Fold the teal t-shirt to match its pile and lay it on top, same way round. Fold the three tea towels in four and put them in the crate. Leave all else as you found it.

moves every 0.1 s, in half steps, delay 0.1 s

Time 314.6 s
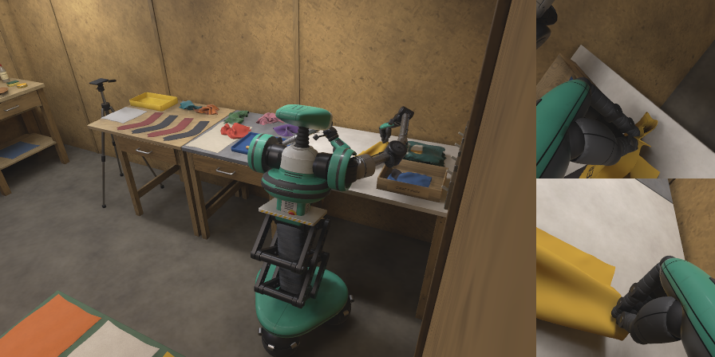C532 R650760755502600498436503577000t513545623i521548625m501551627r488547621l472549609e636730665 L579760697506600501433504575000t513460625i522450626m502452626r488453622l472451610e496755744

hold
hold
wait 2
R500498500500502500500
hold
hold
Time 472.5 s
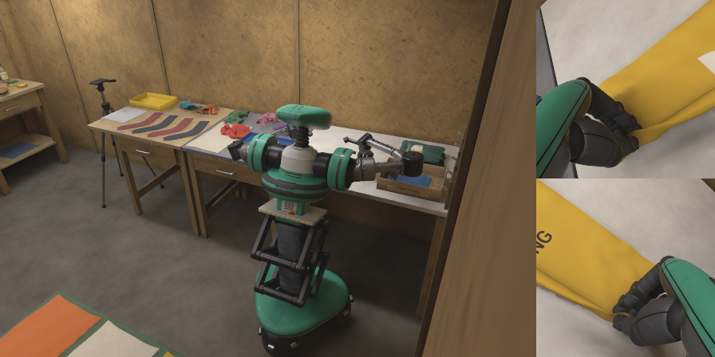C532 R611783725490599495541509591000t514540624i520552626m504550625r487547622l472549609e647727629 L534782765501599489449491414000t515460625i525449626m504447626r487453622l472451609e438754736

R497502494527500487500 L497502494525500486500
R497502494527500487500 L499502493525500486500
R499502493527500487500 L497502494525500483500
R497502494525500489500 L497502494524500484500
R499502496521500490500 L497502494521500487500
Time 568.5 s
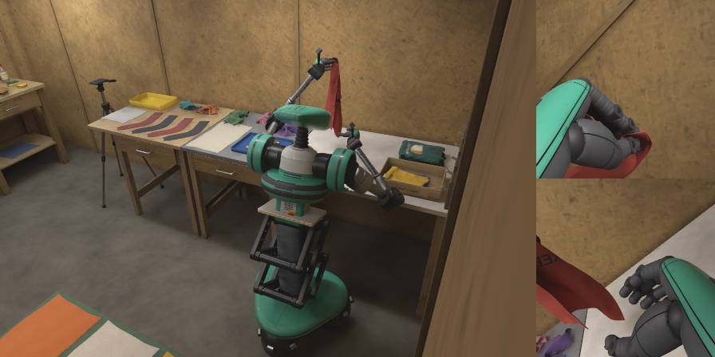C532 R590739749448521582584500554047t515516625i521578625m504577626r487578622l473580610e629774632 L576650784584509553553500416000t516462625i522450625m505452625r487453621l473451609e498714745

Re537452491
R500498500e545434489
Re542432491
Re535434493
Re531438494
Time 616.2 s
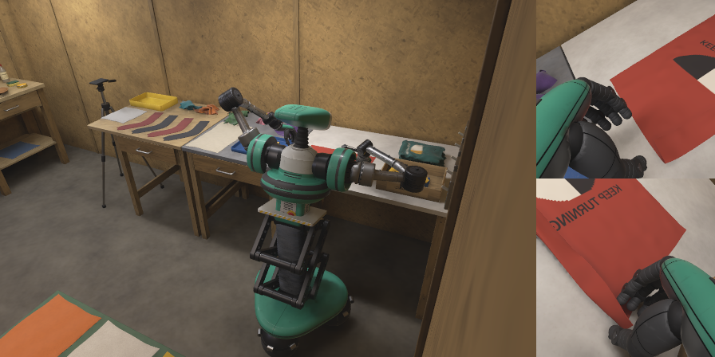C532 R604782705488598486530517594030t515524624i521569625m504569626r488566621l472569609e645734614 L519760765526595483436503423047t515484624i521422625m504422625r488422622l472420609e443668706

R493500490482500507500
R496500493486500506500i500499500
hold
R499500499497500500500
hold
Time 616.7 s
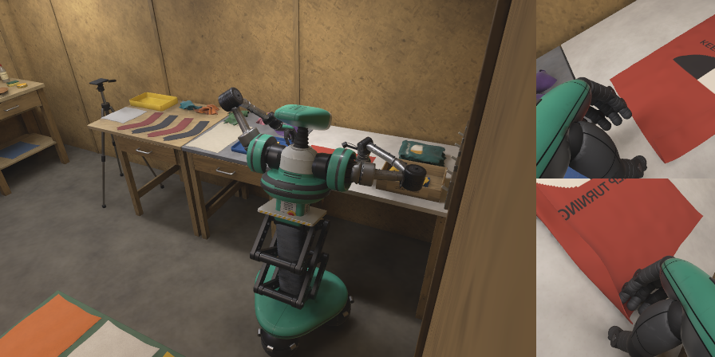C532 R603782703485596477529527592027t515526624i521568626m504568625r488568622l472571610e645735617 L520760765526595483436503423047t515484624i521422625m504422625r488422622l472420609e443668706

R500500500
R500496500t500497500i500503500m500503500r500504500l500503500
R500484500t500491500i500509500m500509500r500509500l500509500
R501466501t500491500i500509500m500509500r500510500l500509500
R501448504503500500500
R503440508504502499500
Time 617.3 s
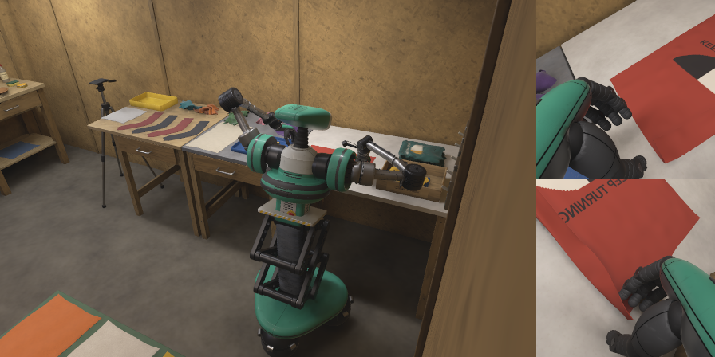C532 R603778704485596476529527592043t515518624i521576626m504576625r488577622l472579610e645734618 L520760765526595483436503423047t515484624i521422625m504422625r488422622l472420609e443668706

R506448514508504497500m500501500
R511460525510506496500
R520472540514508494500
R527478555518510493500
R528484562518510493500
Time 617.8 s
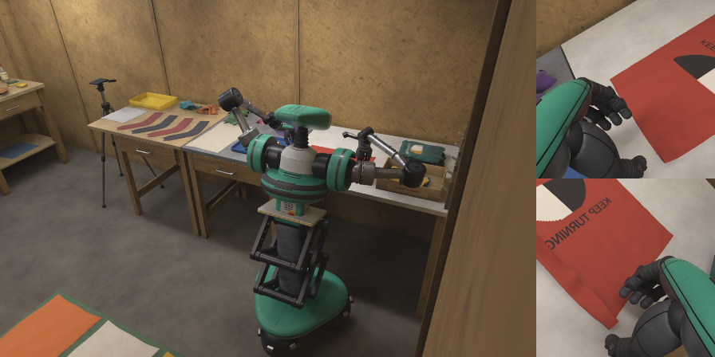C532 R606767711488598486534517592046t515516624i521577626m504578625r488579622l472580610e646733622 L520760765526595483436503423047t515484624i521422625m504422625r488422622l472420609e443668706

R528490562518510493500
R526502559516508493500e500504528
R524514555511508494500
R523524554510506496500
R521532549510506496500
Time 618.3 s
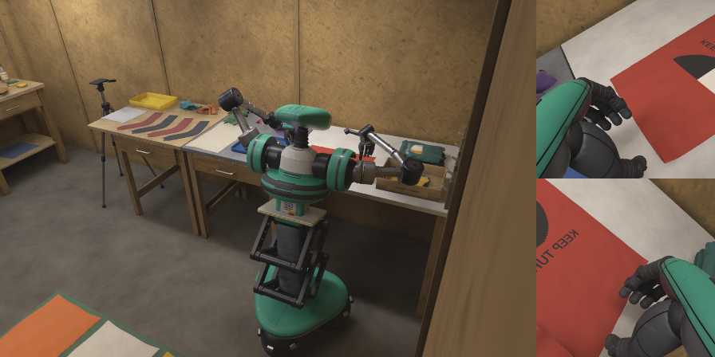C532 R613767727492600500542504591046t515516624i521577626m504578625r488579622l472580610e645736630 L520760765526595483436503423047t515484624i521422625m504422625r488422622l472420609e443668706

R516534541507504496500
R513528530506504497500
R507516516
R501506504
hold
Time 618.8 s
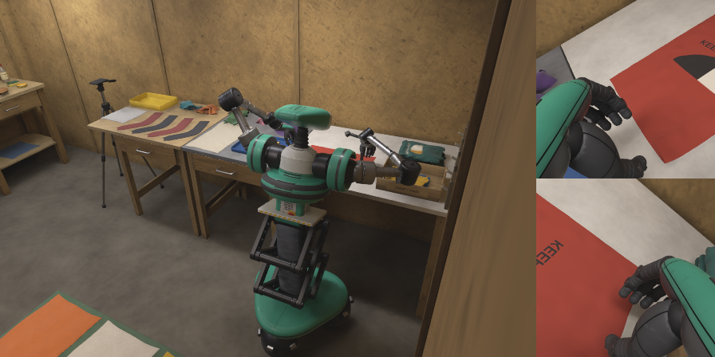C532 R616773735494600505545498590046t515516624i521577626m504578625r488579622l472580610e645739634 L520760765526595483436503423047t515484624i521422625m504422625r488422622l472420609e443668706

hold
hold
R500500500 L500496503501500499500
L504486510504496493500
L506474520508492486500
L509460528513488479500
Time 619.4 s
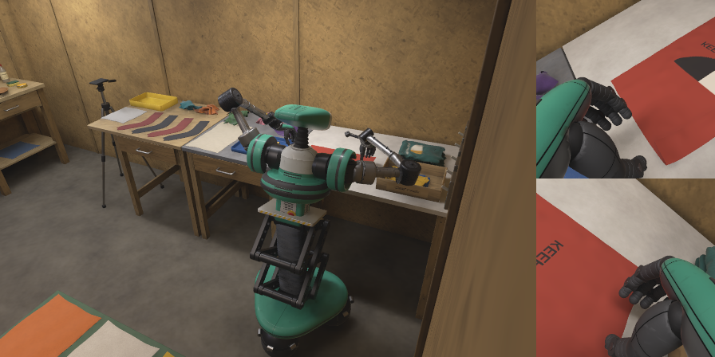C532 R616774735494600505545498589046t515516624i521577626m504578625r488579622l472580610e645739634 L520759767529594485438507422047t515484624i521422625m504422625r488422622l472420609e441669705

L507446538517482472500
L504432547520476466500
L497424554518470462500
L489420557517466460500e435556492
L479422555514462460500e431572496
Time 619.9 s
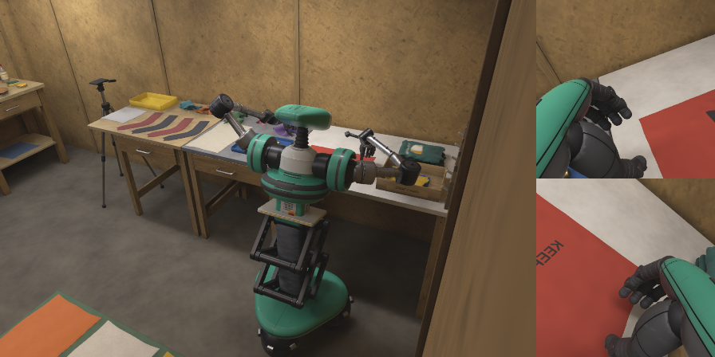C532 R616774735494600505545498589046t515516624i521577626m504578625r488579622l472580610e645739634 L522742779555583507460534415047t515484624i521422625m504422625r488422622l472420609e426679703

L472432551510460462500e431586502
L468444544503460466500e436596510
L470460533493462470500e445604519
L479478518484468476500e459610527
L493496507480476486500e472614537
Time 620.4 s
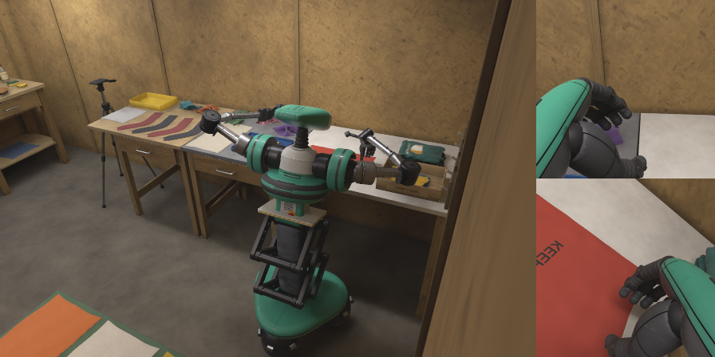C532 R616773735494600505545498589046t515516624i521577626m504578625r488579622l472580610e645739634 L515727791570564531502541409047t515484624i521422625m504422625r488422622l472420609e412703705

L504508501482486499500e492614548
L513516499486496511500e509610557
L523530497489504523500
L531548497490510530500
L538572496489514537500e551586565
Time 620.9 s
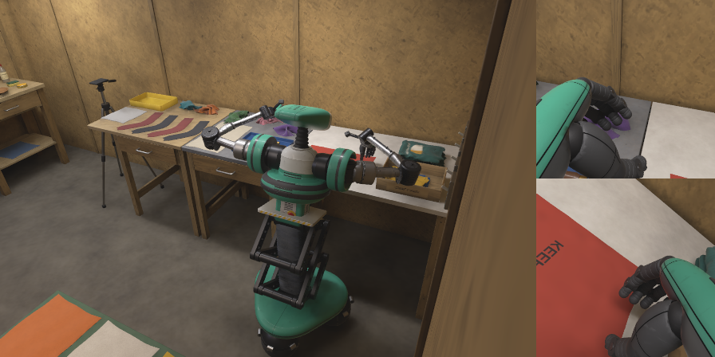C532 R616773735494600505545498589046t515516624i521577626m504578625r488579622l472580610e645739634 L517731791564572526506529405047t515484624i521422625m504422625r488422622l472420609e415730720

L545584491489520542500
L552584481489526545500
L555578473490530544500
L554568466493532541500
L551558463494534540500
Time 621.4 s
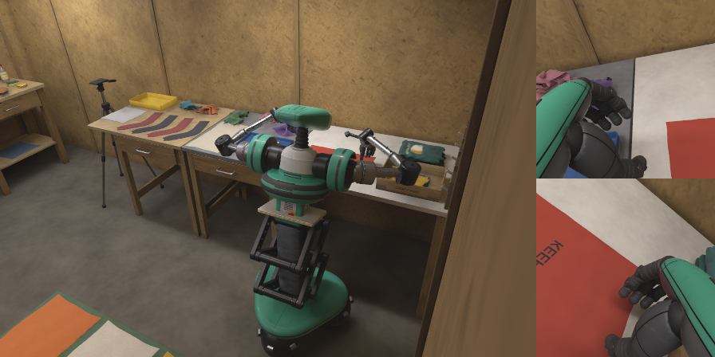C532 R616774735494600505545498589046t515516624i521577626m504578625r488579622l472580610e645739634 L529752786537593508477517404047t515484624i521422625m504422625r488422622l472420609e431745734

L545546463496532535500e564530532
L540534466499528530500e557526525
L532526470499524524500e547518518
L524518476499518518500e535510513
L516510484500512511500e523506508
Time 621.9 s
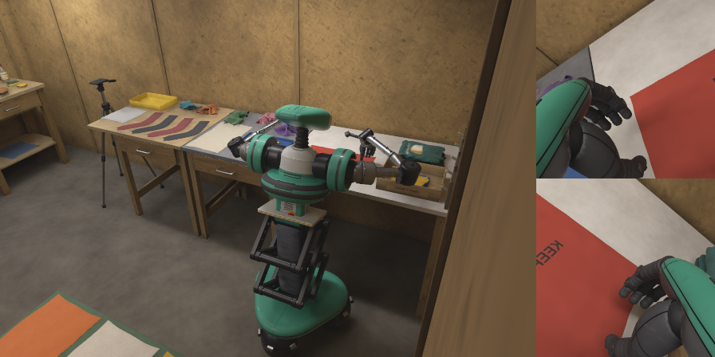C532 R616774735494600505545498589046t515516624i521577626m504578625r488579622l472580610e645739634 L538763777511599499451504413047t515484624i521422625m504422625r488422622l472420609e444751740

L507506490500506506500
hold
L500498500
hold
hold
R499502499 L501510499
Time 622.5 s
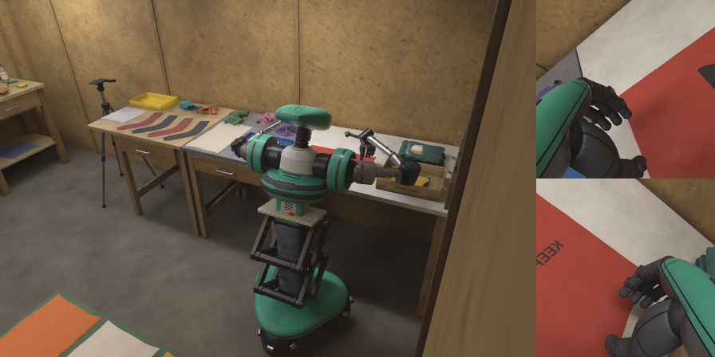C532 R616774735494600505545498589046t515516624i521577626m504578625r488579622l472580610e645739634 L539764776507600498448502415047t515484624i521422625m504422625r488422622l472420609e446751741

R497506494 L503520500500502500500
R496512493 L504534499
R496516493497500500500 L504542499499502501500
R497522494 L504550499
R499526496 L503550500
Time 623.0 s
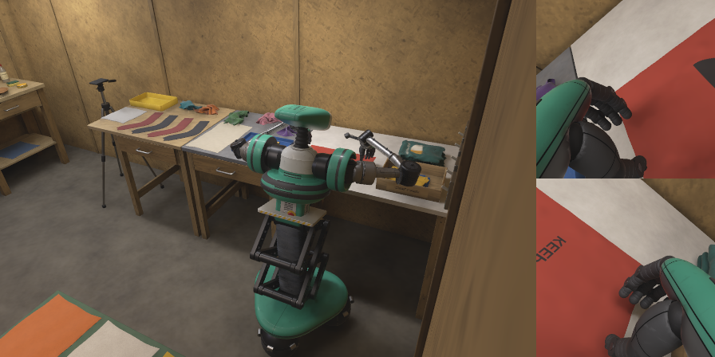C532 R615776734494600504545499589046t515516624i521577626m504578625r488579622l472580610e645740633 L540771776506600498447501415047t515484624i521422625m504422625r488422622l472420609e445754739

R499530496 L501550499
R499532499 L501546499
R500528500 L500540500
R500522500 L500528500
R500512500 L500516500
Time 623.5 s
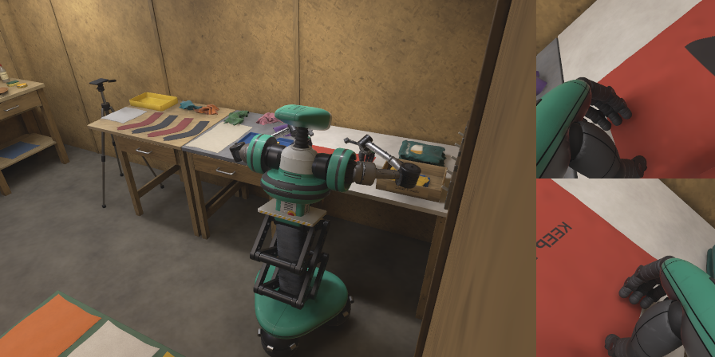C532 R615784733494600503545500590046t515516624i521577626m504578625r488579622l472580610e644742632 L541783776506600497447501415047t515484624i521422625m504422625r488422622l472420609e444757737

hold
L499500499
hold
hold
R499502499 L500502500
R500504500 L500504500
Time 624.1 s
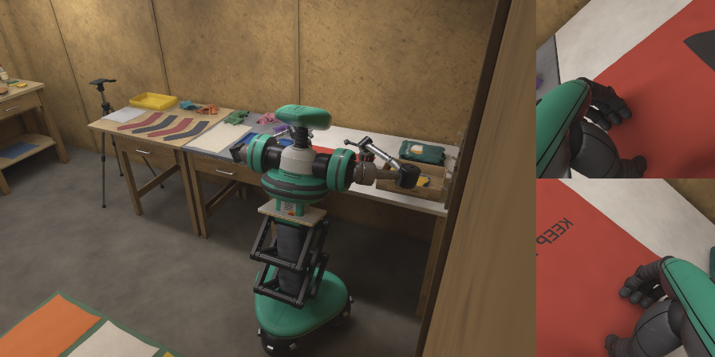C532 R615785733494600504545499589046t515516624i521577626m504578625r488579622l472580610e644742632 L541785776507600498447501415047t515484624i521422625m504422625r488422622l472420609e443758737

R501506499 L500506500
R501508499 L500506500
R499510499 L500508500
L500508500
L500510500
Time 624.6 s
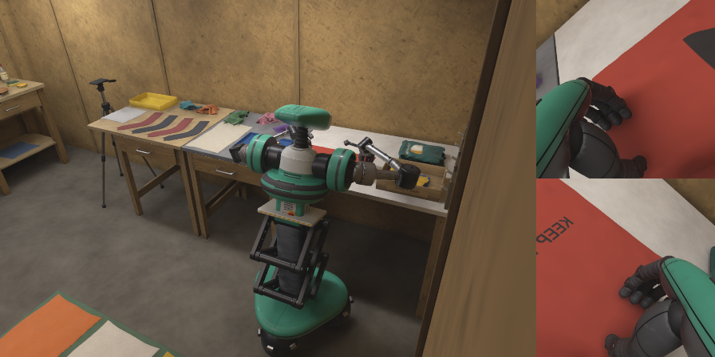C532 R615786733495600504545499590046t515516624i521577626m504577625r488579622l472580610e644743632 L541785776507600498447502415047t515484624i521422625m504422625r488422622l472420609e443758736

R500508500 L500508500
Lm500500501
Rt501499501
Rm500501502 Lt499500501
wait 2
Rt500503500i500497500m500498501r500497500l500499500 Lt500498500i500502500m500503500r500503500l500502500
R500508500t500505500i500494500m500495500r500495500l500497500 Lt500495500i500505500m500505500r500505500l500505500
Rr500495500 L500508500m500505500r500505500
Rt500505500i500494500m500495500r500495500l500497500 Li500505500m500505500r500505500l500505500
Rt500505499i500494499m500495500r500495500l500497500 L501506501t500495499i500504500m500505500r500505500l500505500
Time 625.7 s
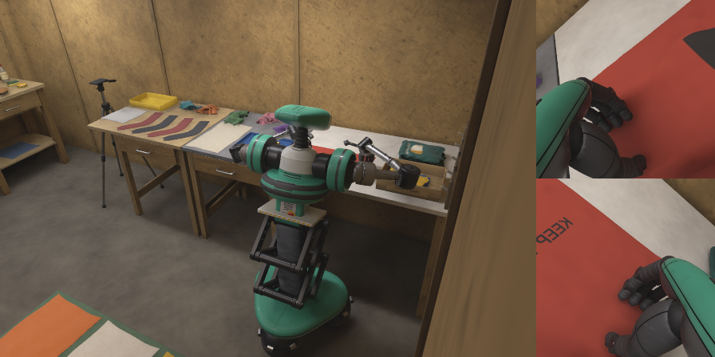C532 R615785733495600504545499590038t515519625i521572626m504573625r488574622l472577610e644743632 L541785775507600498447501415040t515481625i521427625m504427625r488427622l472424609e443758736

R500506500t500506500i500494500r500495500l500497500 Lt500495499i500504500m500505500r500505500l500505500
Ri500494500m500496501r500495500l500497500 Lt500495500i500504500m500505500r500506500l500505500
R500506500t500504500m500496501r500495500l500496500 Lt500496500i500504500m500504500r500505500l500505500
Rt500506500i500494500m500496501r500495500l500496500 Lt500496500i500504500m500504500r500506500l500505500
R500508500t500506500i500494500m500495500r500495500l500496500 L499508501t500495500i500504500m500504500r500506500l500505500
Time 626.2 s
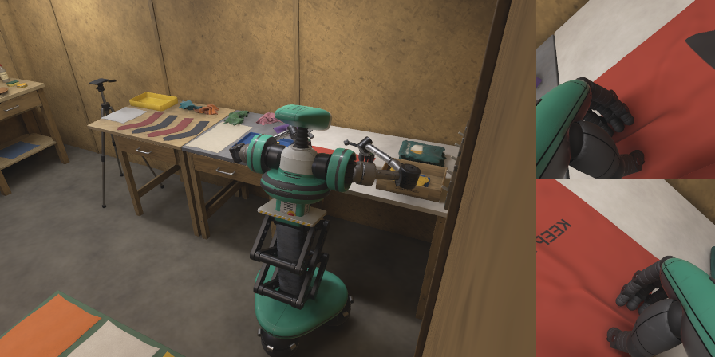C532 R615786733494600504545499590025t515525625i521564626m504567625r488566622l472572610e644743632 L541785776507600498447501415028t515477624i521433625m504434625r488435622l472432609e443758736

Rt500506500i500494500m500496500r500495500l501495500 Li500504500m500504500r500506500l500505500
Rt500506500i500494500m500496501r500495500l501494500 Lt500495500i500504500m500504500r500506500l500505500
Rt500506500i500494500m500496501r500495500l500494500 Lt500495500i500504500m500504500r500506500l500506500
Rt500506499i500494499m500496500r500494500l500494500 Lt500495500i500504500m500504500r500506500l500506500
Rt500506499i500493499m500495500r500494500l500494500 Lt500495500i500505500m500504500r500506500l500506500
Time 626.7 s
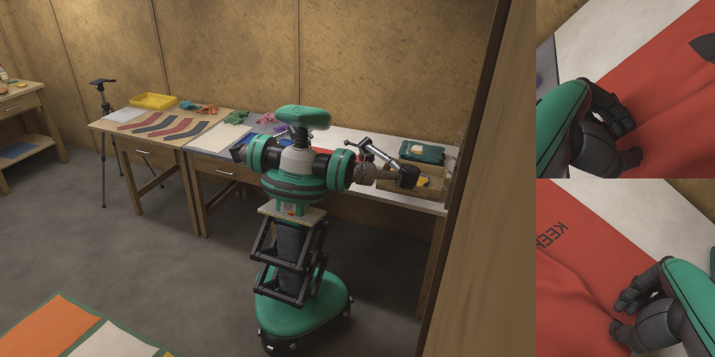C532 R615785733494600504545499590009t515533625i521555626m504559625r488559622l472564610e644743632 L541785776507600498447501415017t515472624i521439625m504440625r488444622l472440609e443758736

Rt499506499i500494499m500496500r500494500l500494499 L501506501t500495500i500505500m500504500r500506500l501506500
Rm500496501r500494500l500494499 Lt500494500i500505500m500504500r500506499l501506500
Rt500505500i500495499m500496501r500494500l500494500 Lt500494500i500505500m500504501r500505499l500506500
Rt500501500m500496501r500495500 Lt500494500i500505500m500504501l500505500
Rt500500499m500495500l500495500 L500508500t500494500i500506500m500504500
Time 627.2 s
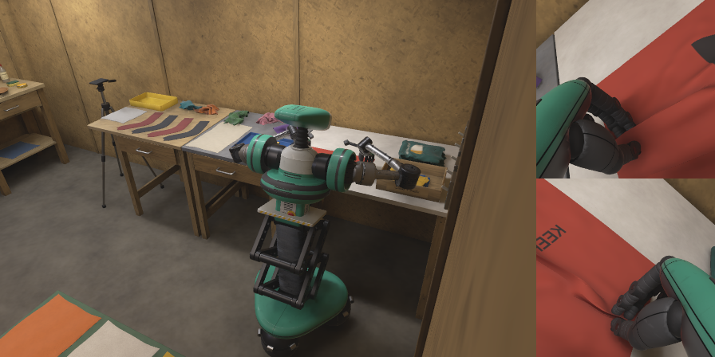C532 R615785733494600504545499590001t515536625i522551626m504553625r488550622l472555609e644743632 L541785776507600498447502415005t515465625i521445626m504445625r488452621l472449610e443758736

Rm500495500l500494500 Lt500493499i500506499m500505500
Rt500506499i499497499m499500500 Lt500497499i500507498m500506499
Rt501518495i499493497m500499498 L500508500m500504499
Rt503529489i498487494m500496497 Lt500484495i499508497m500503498
Rt504536484i497482491m501493496 Lt502472490i498513495m500505497
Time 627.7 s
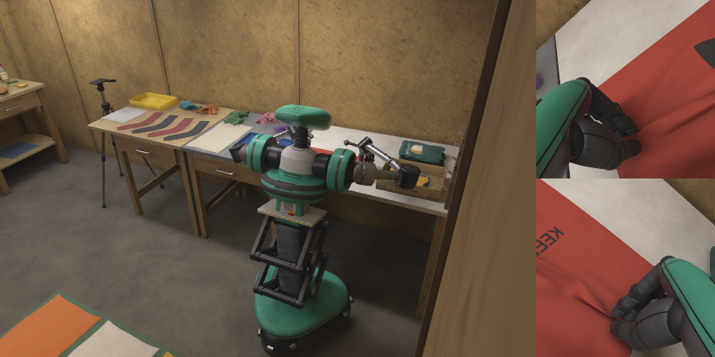C532 R615786733494600504545499590000t515535625i522548625m504550625r488547622l472549610e644743632 L541785776507600498447502415000t516465625i521450625m504449626r488453621l472451610e443758736

Lt503464483i498517492m501507495
Rt504533485
Li500519491m501507496
hold
Lt503467484
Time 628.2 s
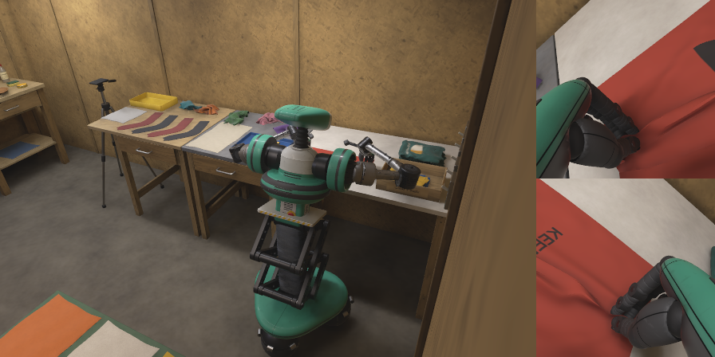C532 R615786733494600504545499590000t515537625i522549625m504551625r488547622l472549609e644743632 L541785775507600498447502415000t516461625i520448626m505450624r488453621l472451610e443758736

hold
R500506500 L499504501
R500496500 L499494501
R501482499 L499482501499502501500
R503462500 L499462501
R501444501 L500446500
R500438500503498500500 L499438499
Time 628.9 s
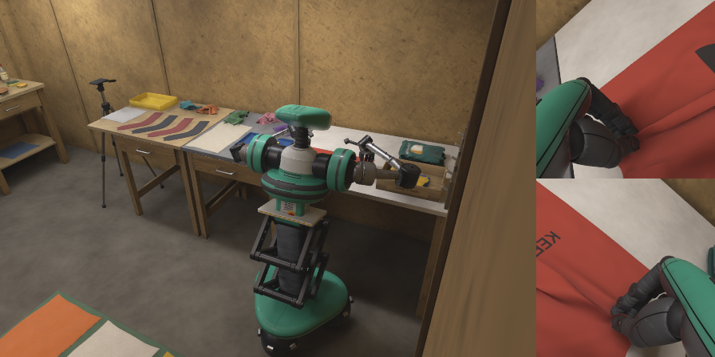C532 R615781733494600504545499589000t515539624i522549625m504550625r488547622l472549609e645741632 L541780776506600497446501416000t515461625i520448626m505450624r488453621l472451610e444756738

R500438500 L500438500
R501440501 L500438500
R501440504 L501440501501498499500
R503440506501498499500 L500442503
R501440507 L499440501501498499500
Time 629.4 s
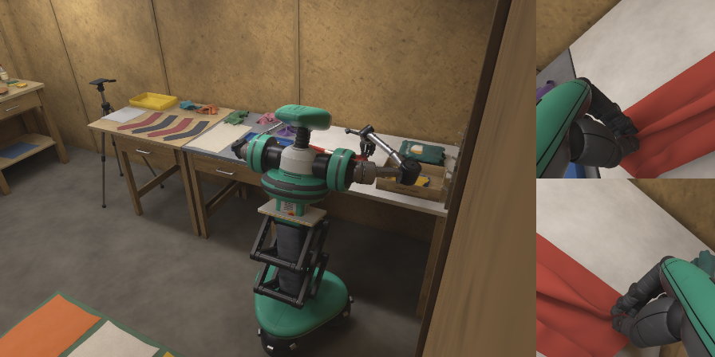C532 R616765734494600505544498590000t515539624i522549625m504550625r488547622l472549609e645737634 L541765776507600498447502415000t515461625i520448626m505450624r488453621l472451610e448752741

R501440507501498499500e500478517 L499440501
R503440506e501476513 L499440501501498499500
R503440506500498500500 L497440500500498500500
R501442504500496500500 L497442497500498500500
R500452503 L497452497500498500500
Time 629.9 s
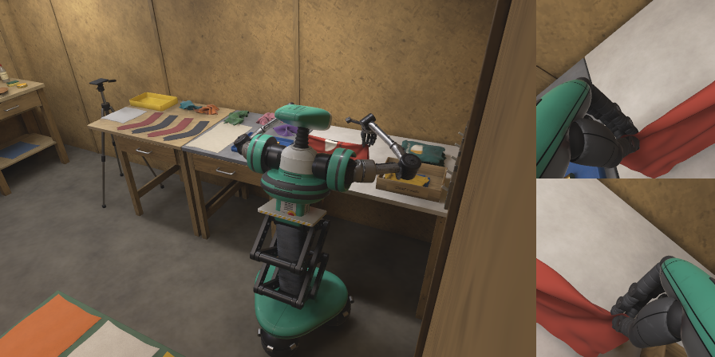C532 R616750735495600505542497591000t515539624i522549625m504550625r488547622l472549609e645732639 L540749776508600498448503415000t515461625i520448626m505450624r488453621l472451610e452747745

R501464501 L497464497
R501480501 L499480499
hold
hold
hold
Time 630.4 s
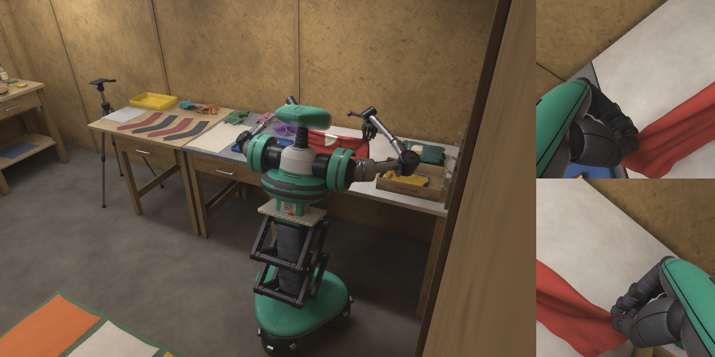C532 R617744736495600505541497591000t515539624i522549625m504550625r488547622l472549609e644730640 L540743776508600499449503414000t515461625i520448626m505450624r488453621l472451610e454745746

R499500499
hold
hold
hold
hold
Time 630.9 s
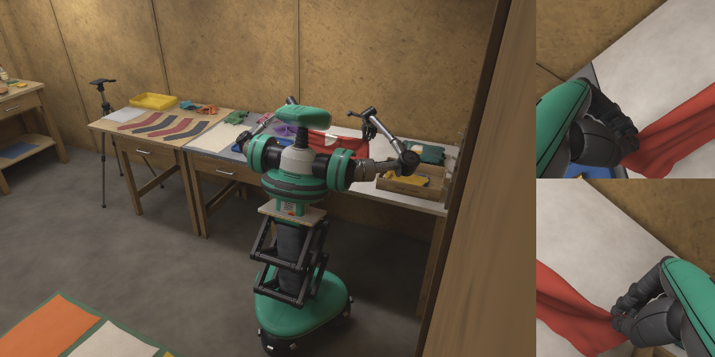C532 R616744736495600505541497591000t515539624i522549625m504550625r488547622l472549609e644730640 L540743776508600499449503414000t515461625i520448626m505450624r488453621l472451610e454745746

hold
hold
L500500500500498500500
hold
hold
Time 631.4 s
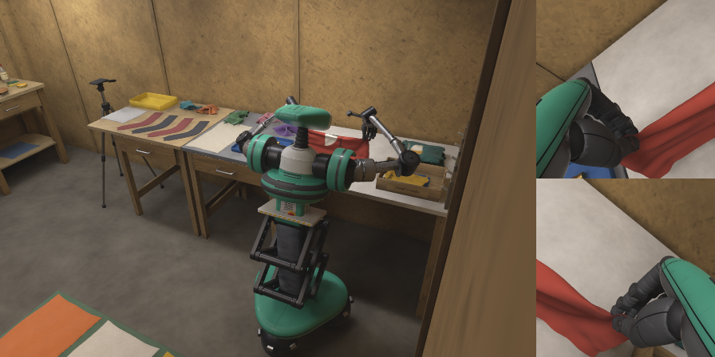C532 R617744736495600505541497591000t515539624i522549625m504550625r488547622l472549609e644730640 L540743776508600499449503414000t515461625i520448626m505450624r488453621l472451610e454745746

L499498499
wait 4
R506500508503500500500 L504500510503500500500
R511500520504500499500 L510500521504500499500
R517502531506500497500 L517500531506500497500e506496503
R520502540510498496500 L520502540507500496500
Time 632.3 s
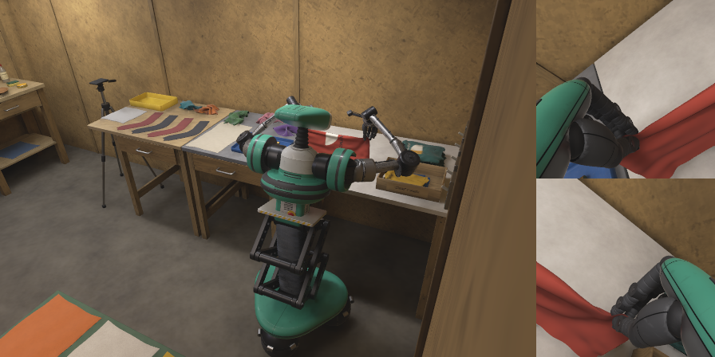C532 R619744739496600508541495591000t515539624i522549625m504550625r488547622l472549609e644731642 L542743779509600501449505414000t515461625i520448626m505450624r488453621l472451610e455745746

R524502544510500496500 L523502545508500494500
R527500544510500496500 L524500547510500493500
R524500544510500496500 L523500545511500494500
R524502544510500496500 L523500545510498496500
R524502544511500494500 L523500545508498494500
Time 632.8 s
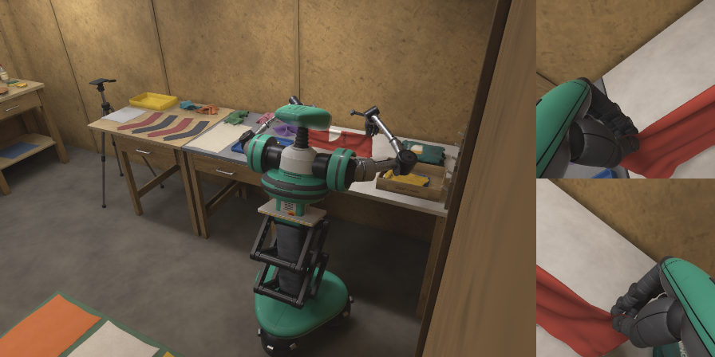C532 R625744751499599516540486590000t515539624i522549625m504550625r488547622l472549609e643732647 L548744791513599509450514415000t515461625i520448626m505450624r488453621l472451610e459745747

R527502544511502494500e496500516 L523500545510500493500
R524502544510500496500 L523502545511500494500
R523500542510500496500 L523502542510500496500
R520500534508500497500 L518500535507500496500
R516500524507500496500 L514500525507500496500
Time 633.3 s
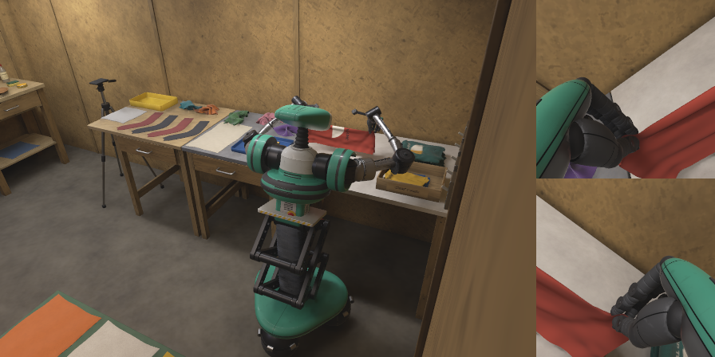C532 R631745762503597523540478589000t515539624i522549625m504550625r488547622l472549609e641733652 L554744803517597515451522416000t515461625i520448626m505450624r488453621l472451610e464745748

R507498513 L506498514
R501498504
hold
L499500499
hold
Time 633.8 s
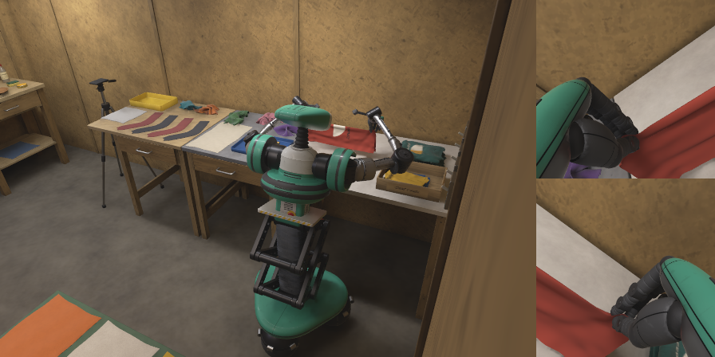C532 R632745764504597525539476589000t515539624i522549625m504550625r488547622l472549609e641733652 L554744805518597518451524416000t515461625i520448626m505450624r488453621l472451610e465746748

hold
hold
hold
hold
hold
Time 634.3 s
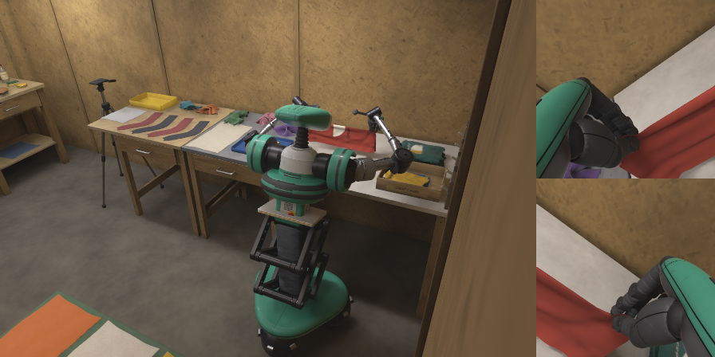C532 R632745764504597525539476589000t515539624i522549625m504550625r488547622l472549609e641733652 L554744805518597518451524416000t515461625i520448626m505450624r488453621l472451610e465746748

hold
hold
R500510497501502501500 L499510496
R499522493 L497524492
R491534483 L491534483499500499500
R486534475 L484534473e466516489
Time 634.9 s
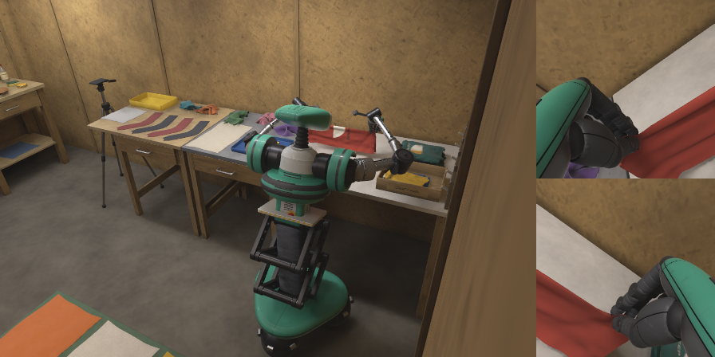C532 R632748763503597526540475588000t515539624i522549625m504550625r488547622l472549609e641735650 L554748804518597518451524416000t515461625i520448626m505450624r488453621l472451610e462748747

R480530460 L477530460e456514487
R474524452 L473524451e453512485
R473524448 L473524448500500500500
R473524451 L474524452
R476530453 L476530453
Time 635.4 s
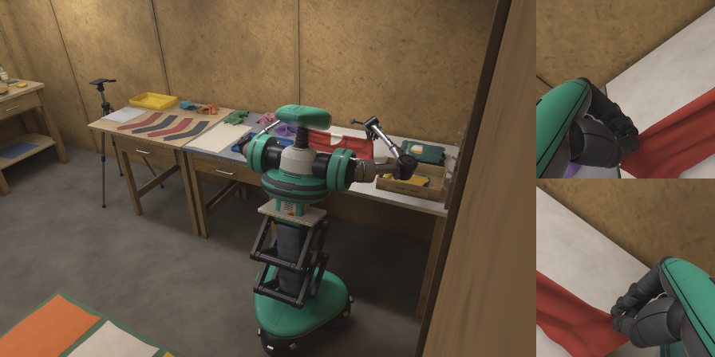C532 R626755753504596526540475588000t515539624i522549625m504550625r488547622l472549609e644738640 L548755793519597518451525416000t515461625i520448626m505450624r488453621l472451610e451752743

R476532456 L476532456
R477534458 L477534458
R479536459 L479536459500500500500
R480538460 L479538459
R480542460500502500500e501498465 L479542462
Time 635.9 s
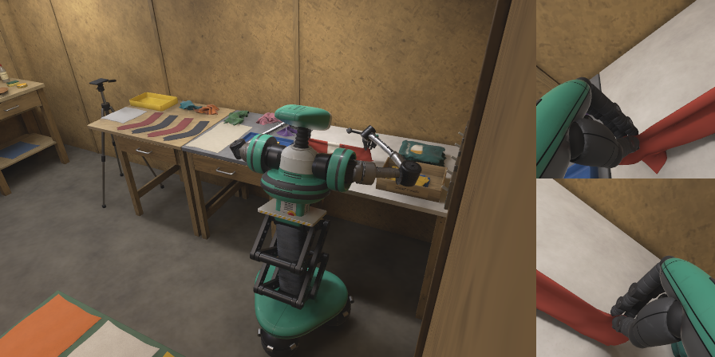C532 R620764742503596526540475588000t515539624i522549625m504550625r488547622l472549609e645740630 L543764782519597518452525416000t515461625i520448626m505450624r488453621l472451610e442754737

R479542462501502499500 L479542462501500499500
R480540463 L480542463
R482542462 L480540460
R482542462501500499500 L480540460
R480542460 L479540462503500500500
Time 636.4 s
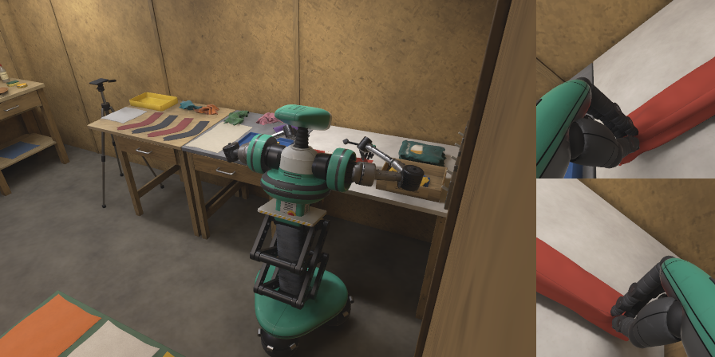C532 R615775732504596527541474587000t515539624i522549625m504550625r488547622l472549609e645740621 L538774772520596519452526416000t515461625i520448626m505450624r488453621l472451610e432754731

R480538460 L480538463
R484530468 L483532469
R489524477 L487524476
R493514487500498500500 L493514487
hold
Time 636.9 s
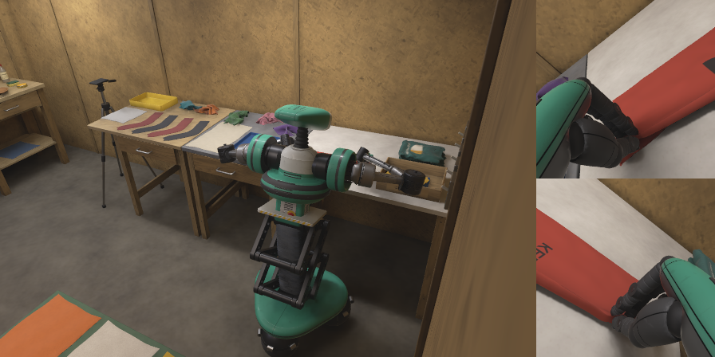C532 R611783724504596528541473587000t515539624i522549625m504550625r488547622l472549609e644740615 L534782765520596521452528417000t515461625i520448626m505450624r488453621l472451610e427753727

hold
hold
hold
R499498496497500500500 L497500497497500500500
R496498493496500501500 L494498492496500501500
R493498487492500503500 L491498489493500504500e496486504
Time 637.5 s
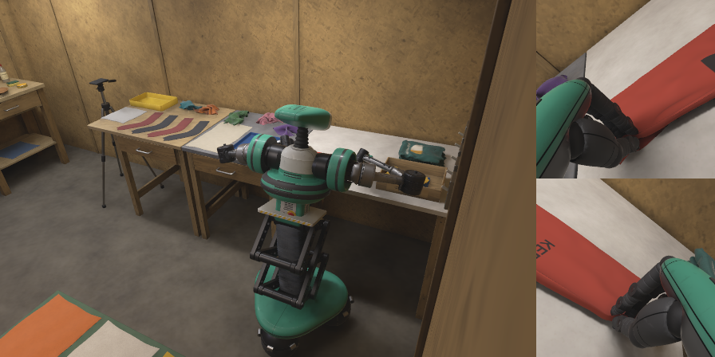C532 R611783724504596527540474588000t515539624i522549625m504550625r488547622l472549609e644740615 L533783764520596519452527416000t515461625i520448626m505450624r488453621l472451610e426753727

R490498484490500504500 L490498484490502507500
R491498483487500504500 L489498483489502509500
R491498483487500504500 L490496482489500506500
R491498486490500504500 L491496486490500504500
R494498489493500501500 L496498490493500504500
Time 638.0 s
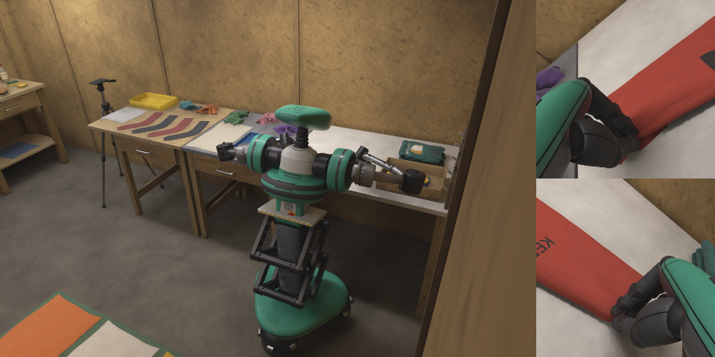C532 R609783719501598518541483590000t515539624i522549625m504550625r488547622l472549609e644739616 L531782759515598511450517415000t515461625i520448626m505450624r488453621l472451610e426750728

R497498494496500501500 L497498494
hold
hold
hold
R500488500 L500488500
R500474500501500499500 L500474500
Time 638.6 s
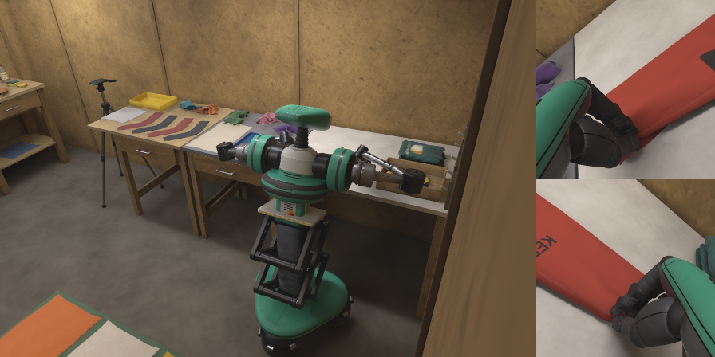C532 R608782718500599515541486590000t515539624i522549625m504550625r488547622l472549609e644739616 L530782758513599509450514415000t515461625i520448626m505450624r488453621l472451610e426750728

R500456500 L500458500501500499500
R500446500503500500500 L501446501503500497500
R501438501504500499500 L500440503504500499500
R501440501504500499500 L501440504
R503440503 L501440504503500500500
